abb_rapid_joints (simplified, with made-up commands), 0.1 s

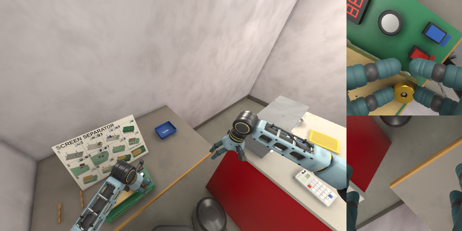R joints 47 61 -56 116 70 -94 -42, 419 -257 255, 0 0 -100, 0 100 0, 112, tips 19 -66 131, 19 66 131, -19 66 131, -19 -66 131. L joints -14 18 -19 119 12 -93 92, 331 183 95, 9 -3 -100, -39 -92 -1, 7, tips 19 12 107, 19 -11 106, -19 -17 109, -19 17 109. Torso joints 920. Base. Head 0 43. Camera 136 0 776, 73 0 -68, 0 -100 0
T_ROB_R: MoveAbsJ [46.8,61.0,-55.7,115.7,70.2,-93.8,-42.3], v10, fine, tool0;
T_ROB_R: g_MoveTo 111.7;
T_ROB_R: Set_thumb [18.6,-65.9,131.1];
T_ROB_R: Set_index [18.6,65.8,131.2];
T_ROB_R: Set_middle [-18.6,65.8,131.2];
T_ROB_R: Set_ring [-18.6,-65.8,131.2];
T_ROB_L: MoveAbsJ [-14.2,18.5,-18.8,118.5,11.8,-93.1,92.3], v10, fine, tool0;
T_ROB_L: g_MoveTo 6.7;
T_ROB_L: Set_thumb [18.6,12.1,107.1];
T_ROB_L: Set_index [18.6,-10.8,106.1];
T_ROB_L: Set_middle [-18.6,-17.4,109.3];
T_ROB_L: Set_ring [-18.6,17.2,109.0];
Set_torso [920.2];
Set_base [0.0,0.0,0.0];
Set_head [0.0,43.0];

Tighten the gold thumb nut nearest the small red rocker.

T_ROB_R: Set_thumb [18.6,-65.8,131.2];
T_ROB_R: Set_index [18.6,65.7,131.2];
T_ROB_R: Set_middle [-18.6,65.7,131.2];
T_ROB_R: Set_ring [-18.6,-65.7,131.2];
T_ROB_L: MoveAbsJ [-10.3,27.4,-24.8,118.3,22.0,-91.0,67.7], v400, fine, tool0;
T_ROB_L: g_MoveTo 6.9;
T_ROB_L: Set_index [18.6,-11.6,106.0];
T_ROB_L: Set_middle [-18.6,-12.1,106.0];
T_ROB_L: Set_ring [-18.6,12.1,106.0];
Set_base [0.0,-0.2,0.0];
